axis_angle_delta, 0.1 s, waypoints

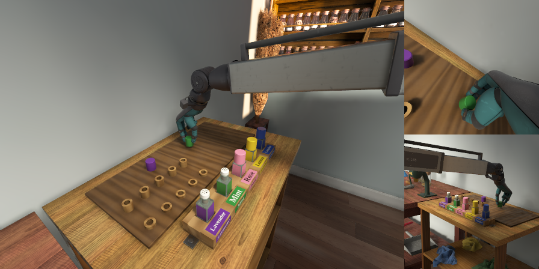R 857 -54 43, -19 4 -98, 96 -20 -19, 23, tips 15 25 122, 23 64 123, 6 62 124, -8 30 71, -16 30 61. Camera 498 428 367, 47 -75 -46, -85 -52 -2

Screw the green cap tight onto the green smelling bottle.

position: -1.8 1.3 1.6; rotation: 0.00 0.00 1.00 17.5; gripper: 0.9; thumb: 0.0 1.3 -0.4; index: -0.1 -0.5 -0.1; middle: 0.0 -0.8 -0.3; ring: 0.0 -0.1 -0.4; little: 0.1 0.0 -0.1
